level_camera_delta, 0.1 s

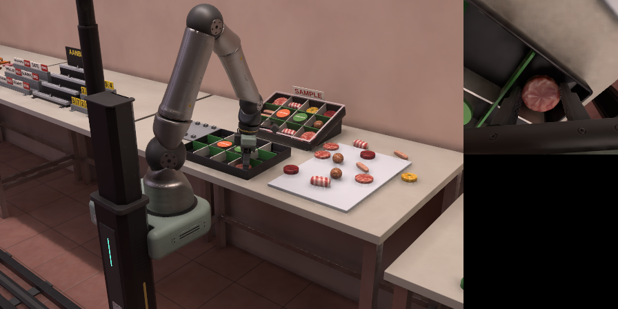R 25 736 1634, -11 99 0, 4 0 -100, 52. Base. Camera 762, -1 39 92, 100 3 0

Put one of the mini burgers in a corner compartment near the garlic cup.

R500505500500500500499 B500500500
